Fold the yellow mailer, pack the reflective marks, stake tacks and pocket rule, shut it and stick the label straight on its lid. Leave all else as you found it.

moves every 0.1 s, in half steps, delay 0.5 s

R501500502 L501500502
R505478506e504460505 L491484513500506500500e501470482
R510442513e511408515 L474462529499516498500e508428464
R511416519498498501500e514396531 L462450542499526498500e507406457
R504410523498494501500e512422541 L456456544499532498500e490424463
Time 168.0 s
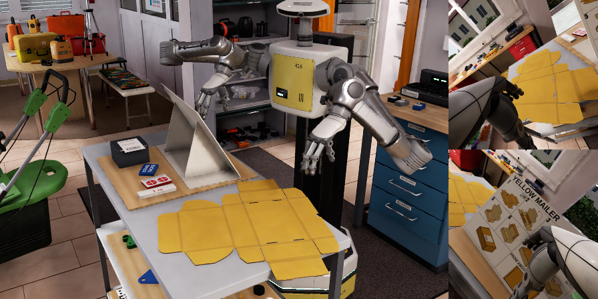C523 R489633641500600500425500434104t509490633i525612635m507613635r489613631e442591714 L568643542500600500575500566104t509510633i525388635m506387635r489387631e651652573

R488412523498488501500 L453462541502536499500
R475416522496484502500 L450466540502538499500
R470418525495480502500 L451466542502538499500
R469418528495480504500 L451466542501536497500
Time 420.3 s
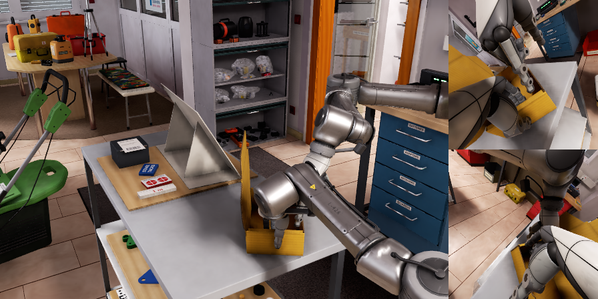C523 R554650487516598511420520443073t509490633i517612634m507547580r489543571e594597582 L531667479501600505492505400015t516464633i525433634m507433634r489432630e585630390

R465406538498514505500 L503508501
R465406538496514506500 L503508501500502500500m500500501
R465408538496514506500 L503506501t500498500
R457412537498512505500
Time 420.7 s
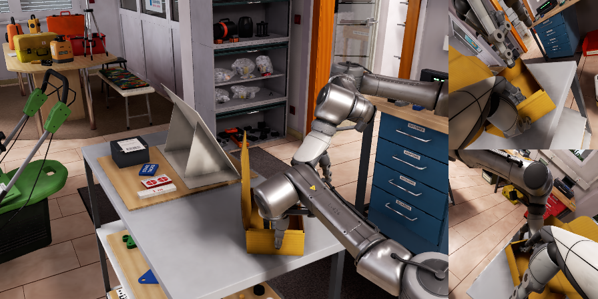C523 R555636494515598510419518444073t509490633i517612634m507547580r489543571e597589587 L531668479501600505491505401014t516464632i526434634m507433634r489432630e585631390

R448418535498512505500e507462490 L503502501
R429440528498508505500e496474477 Lt500497499m500500499
R413464522499506503500
R402484516 Li500499500
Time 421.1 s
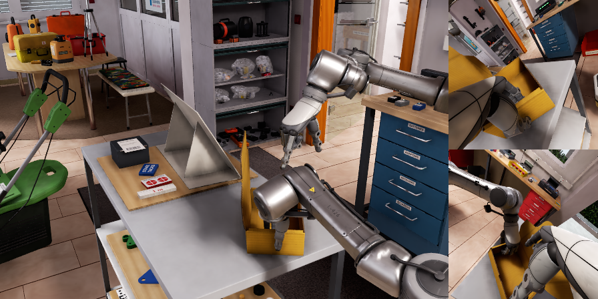C523 R547616502512599506413513452073t509490633i517612634m507547580r489543571e600579591 L531669479501600506490506401014t516464632i525434634m507433634r489432630e586632390

R402498512
R437520507
R479542503
R503556503 Li500501500
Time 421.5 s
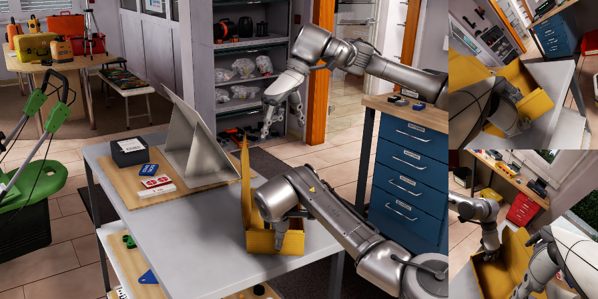C523 R533601509509600504410510458073t509490633i517612634m507547580r489543571e602572589 L531669479501600505490505401014t516464633i525434634m507433634r489432630e586632390

R509556505499500503500
R522534501 Lt500498500
R538512496e511502524 Li500501500
R548498495
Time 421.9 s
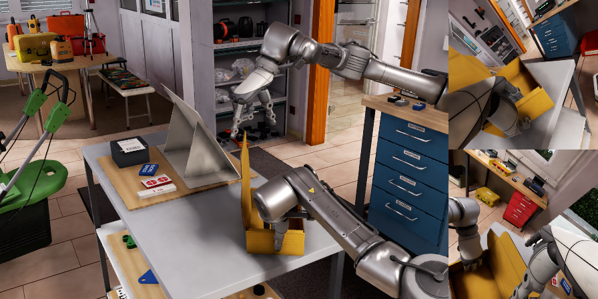C523 R517602510510599504409511459073t509490633i517612634m507547580r489543571e597573579 L531669479501600505490506401014t517463632i525433634m507433634r489432630e586632390

R549496497
R547496496
R545496497 Lt500499500
R531498497
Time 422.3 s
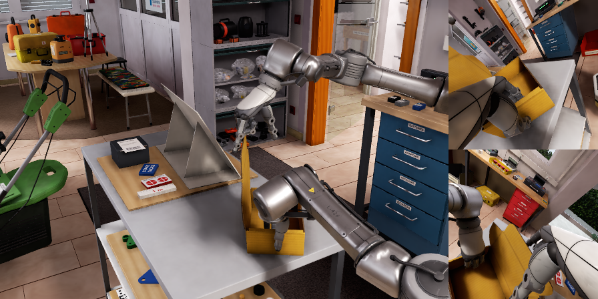C523 R519612510508600504409509459073t509490633i517612634m507547580r489543571e597579583 L531669479501600505490505401014t516463632i525433634m507433634r489432630e586632390

R515498500 Lm500501500
hold
Li500501499
Lt499500501i500501500m500499501r500498502
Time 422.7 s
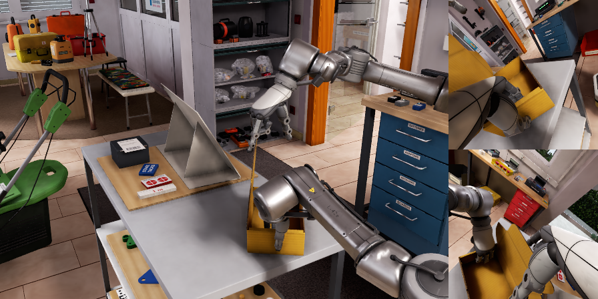C523 R529611510508600504409509460073t509490633i516612634m507547580r489543571e600578588 L531669479501600505490506401013t517462632i525433635m507433634r489432630e586632390

Lt501485495i499509497m500504499r500502502
Lt503470487i497516494m499508497r500505501
Lt504465482i497520492m499510496r500505500
Lt503470484i497519492m499511496r500507497
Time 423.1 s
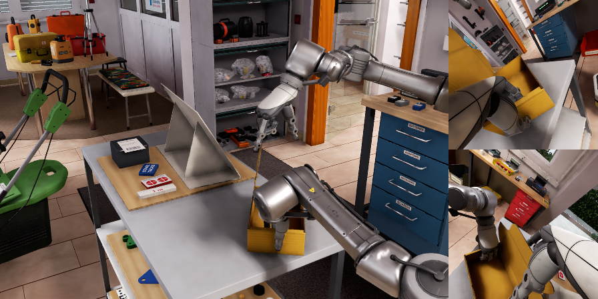C523 R532611509509600504409509460073t509490633i516612634m507547580r489543571e601577590 L531669479501600505490506401013t517462632i525433634m507433634r489432630e586632390

Lt503471484r500508497
Lt503470484i498520492
Lt503469484r500506498
Lt503469484
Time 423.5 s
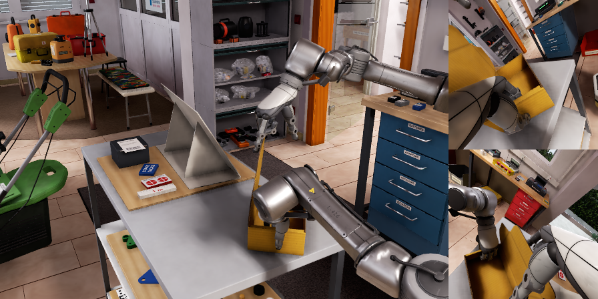C523 R532611509509600504409509459073t509490633i516612634m507547580r489543571e601577590 L531670479501600505490505401004t518456631i524437633m506435634r489433632e586632390

Lt502469483
Lt502469483
L503500501t502469483
Lt502469483
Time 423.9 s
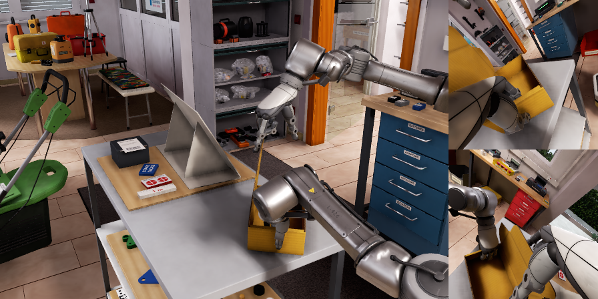C523 R532611509509600504409509459073t509490633i516612634m507547580r489543571e601577590 L531669479501600506489506401003t518456632i525438634m506436634r489435631e586632390

L503502501t502469483
Lt502469483
L503504501t502469483
R501494502 Lt502469483
R495472502500504500500 Lt502469483
R494446505500508500500i500499500 Lt502469483
R524442500 Lt502469483m500510495
R563458493 Lt502469483
R586496485502498499500i500501500 L502502504t501469483r500506498
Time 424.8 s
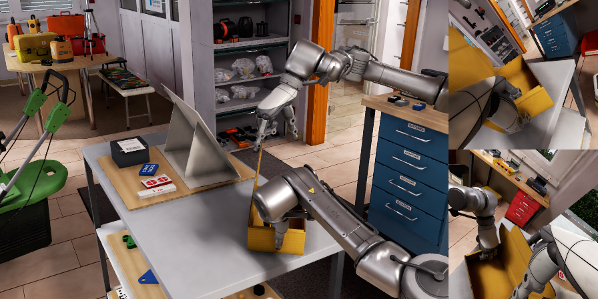C523 R532611509509600504409509459074t509490633i516612634m507547580r489543571e601577590 L531670479501600506490506401003t518456632i526438634m506436634r489435631e586632390

R586534476501494497500e509506520 L501502506t501469483
R567570469502488495500 L499502507t501469483
R546592466503484492500 L497504508t501469483r500507498
R534602465505484491500 L497504508t501469483
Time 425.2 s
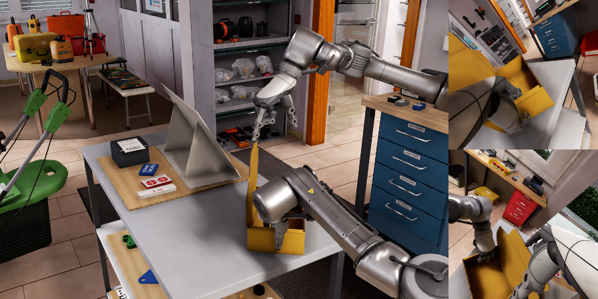C523 R532603509509600503408510463073t509490633i516611634m507547580r489543571e601573589 L531670479501600506490506401003t518456632i526438634m506436634r489435631e586632391

R530604464505484491500 L497504508t501469483
R528600465503484492500 L499504507t501469483r500507497
R526596466501486493500 Lt501469483
R517578470500490496500 Lt501469483
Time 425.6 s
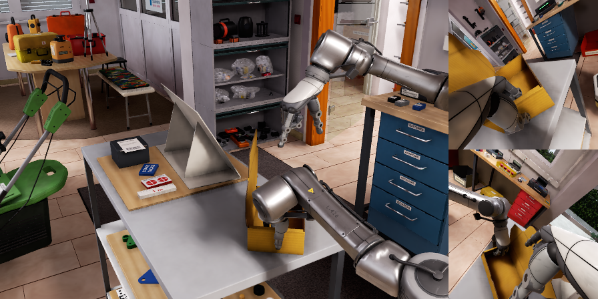C523 R549608505509599505410511459073t509490633i516612634m507547580r489543571e603573593 L531670480501600505490506401003t518456632i526438634m507436634r489435632e585632391

R507558473e486532480 Lt501469483
R501548473 Lt501469483
R499544474500500500500 Lt501469483
R500528485 Lt501469483
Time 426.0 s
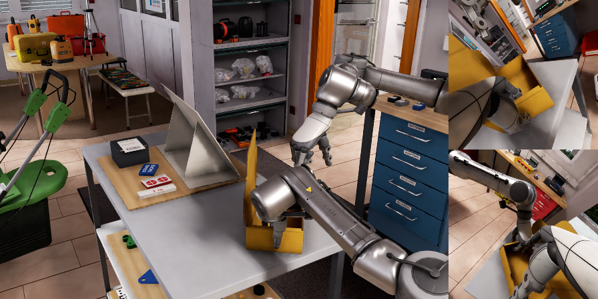C523 R555630497515598510416518449073t509490633i516612634m507547580r489543571e599585590 L530670481501600506490506401003t518457632i526438634m507436634r489435632e585632393

R500508496 Lt501469484
Lt501469484
Lt501469484
Lt501469483m500509496
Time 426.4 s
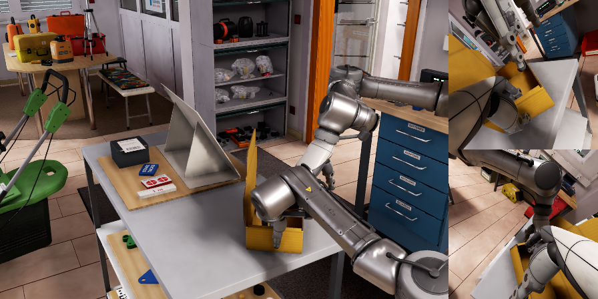C523 R557644490516598511419520445073t509490633i516612634m507547580r489543571e596593585 L530670481501600505490506401003t518457632i526439634m507437634r489435632e585632393

Lt501469483
Lt501469484
R502500504 Lt501469484
Lt501469484
R501498502 Lt500469484i495519491
